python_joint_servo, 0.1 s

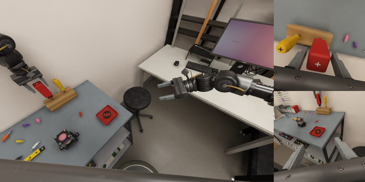R joints 77 49 -92 107 -23 27 -117, 498 -97 1088, -4 92 -38, 100 5 0, 78. L joints 114 59 -131 67 -75 19 151, 506 623 1054, 0 0 -100, -81 58 0, 62. Torso joints 830. Base. Camera 127 6 1522, 64 5 -76, 7 -100 0
right.servo_j([1.338, 0.862, -1.609, 1.863, -0.408, 0.473, -2.048])
right.gripper.move(0.078)
left.servo_j([1.982, 1.034, -2.290, 1.174, -1.314, 0.325, 2.631])
left.gripper.move(0.062)
torso.move(0.830)
base.move(0.000, 0.000, 0.000)

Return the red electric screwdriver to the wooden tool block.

left.servo_j([2.059, 1.019, -2.285, 1.153, -1.406, 0.341, 2.596])
